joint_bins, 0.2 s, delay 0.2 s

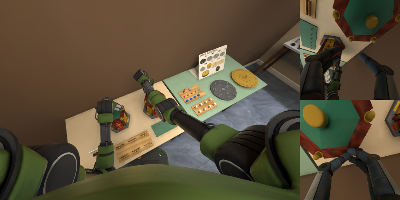R joints -25 40 45 -36 -92 -79, 645 -15 1020, -1 5 -100, -26 96 6, 0, tips 0 -6 144, 12 3 144, -12 2 145. L joints 1 -13 126 -17 -70 -122, 477 221 1099, 32 -27 -91, 64 77 0, 46, tips 0 32 146, 12 -31 146, -12 -31 147. Torso joints 834. Base. Head -3 60. Camera 95 -3 1823, 50 -3 -87, -5 -100 0

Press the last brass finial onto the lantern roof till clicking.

124 103 182 123 113 97 113 128 114 128 128 141 128 128 141 128 128 127 129 128 128 128 94 128 128 128 128 128 128 128 128 128 128 128 128 128 128 128
